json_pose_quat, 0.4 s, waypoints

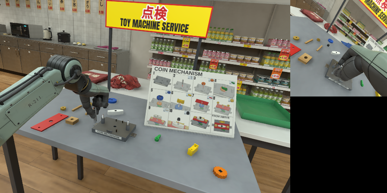R 522 22 95, 17 1 -99, 99 2 17, 0, tips 19 45 148, 22 69 150, 8 54 76, -13 51 68. Base. Camera 13 -368 419, 88 32 -35, 38 -92 10
{"arm": {"position": [0.522, 0.022, 0.095], "rotation": [0.056, 0.699, 0.710, 0.063], "gripper": 0.000, "thumb": [0.019, 0.045, 0.148], "index": [0.022, 0.069, 0.150], "middle": [0.008, 0.054, 0.076], "ring": [-0.013, 0.051, 0.068]}, "base": [0.000, 0.000, 0.000]}

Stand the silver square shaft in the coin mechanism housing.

{"arm": {"position": [0.570, -0.034, 0.082], "rotation": [0.092, 0.707, 0.696, 0.087], "thumb": [0.020, 0.054, 0.145], "index": [0.022, 0.060, 0.147], "ring": [-0.013, 0.050, 0.069]}}
